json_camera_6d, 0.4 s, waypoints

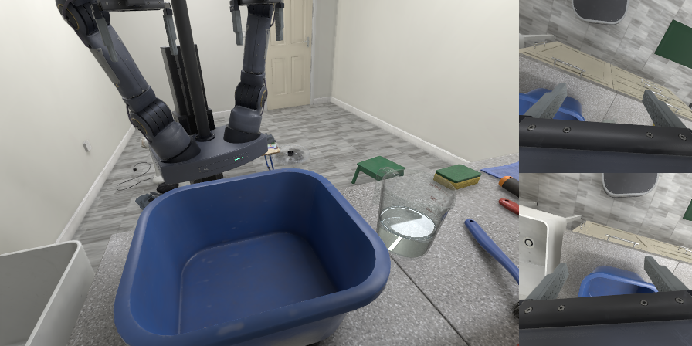R -239 -253 525, 7 86 50, 83 -32 45, 110. L 2 -352 655, 8 87 49, 85 -31 42, 110. Camera 423, -7 -86 -51
{"right": {"position": [-0.239, -0.253, 0.525], "rotation": [-0.548, -0.387, 0.742, 0.834, -0.325, 0.446], "gripper": 0.110}, "left": {"position": [0.002, -0.352, 0.655], "rotation": [-0.515, -0.383, 0.767, 0.853, -0.314, 0.416], "gripper": 0.110}}

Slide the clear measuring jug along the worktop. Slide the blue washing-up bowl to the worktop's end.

{"right": {"position": [-0.183, -0.174, 0.508], "rotation": [-0.869, -0.188, 0.458, 0.494, -0.399, 0.773], "gripper": 0.065}, "left": {"position": [0.078, -0.274, 0.613], "rotation": [-0.583, -0.151, 0.799, 0.783, -0.367, 0.502], "gripper": 0.048}}
